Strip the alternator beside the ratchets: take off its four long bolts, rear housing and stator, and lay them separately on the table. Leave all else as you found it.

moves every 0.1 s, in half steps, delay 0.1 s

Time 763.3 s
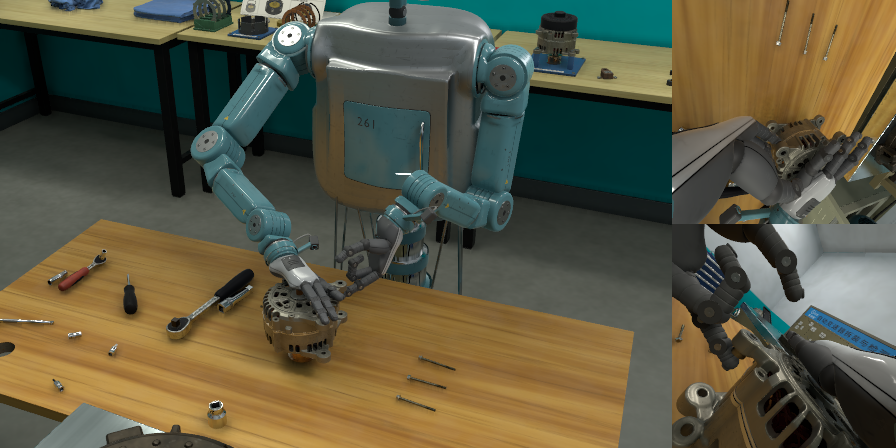C529 R490713545522586454533450420028t555604574i526639602m504653602e436672648 L503695564413500450500400500036t515477624i515393623m506457572e584702638

hold
Ri500499500 Lm500500499
Ri500503497
hold
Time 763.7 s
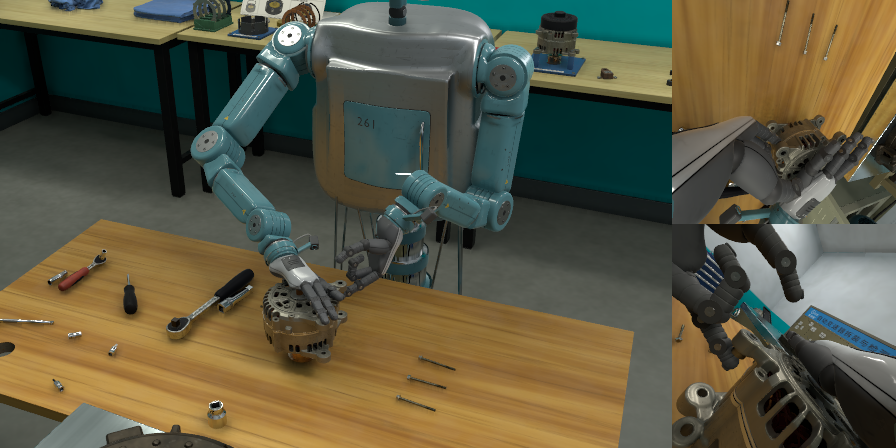C529 R490713545522586454533450420028t555604574i526639602m504653602e436672648 L503695564413500450500400500036t515476624i515394623m506457572e584702638

hold
Ri500500499
Ri500500499
Ri500500499
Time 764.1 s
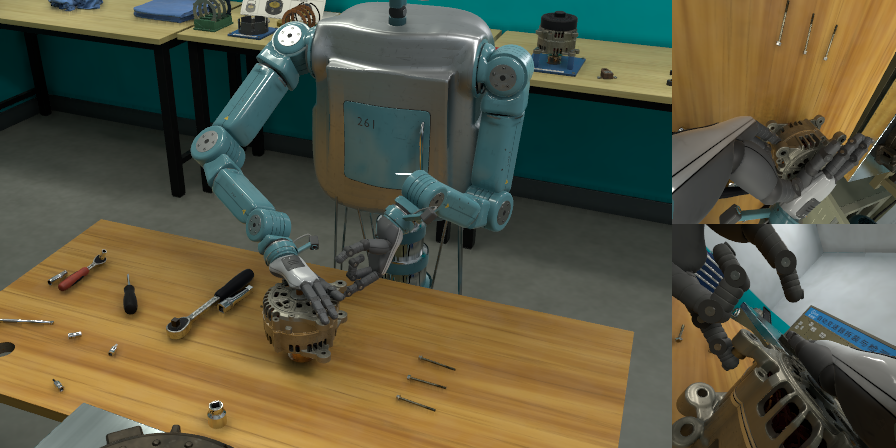C529 R490713545521586454533450420029t555604574i526641600m504653602e436672648 L503695564413500450500400500036t515476624i515394623m506457571e584702638

Ri501503496
hold
hold
hold
Ri500503496
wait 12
L495504496
L495506496
L495510498
L495514498
